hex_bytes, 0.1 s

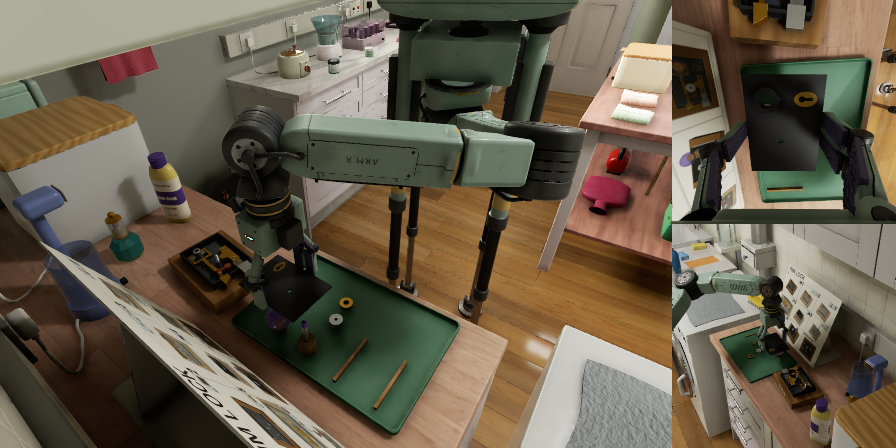R -109 452 440, 0 100 0, 64 0 76, 89. Base. Camera 549, -3 61 79, 100 6 0

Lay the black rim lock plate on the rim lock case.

92C7F28028007FD81654B800800800
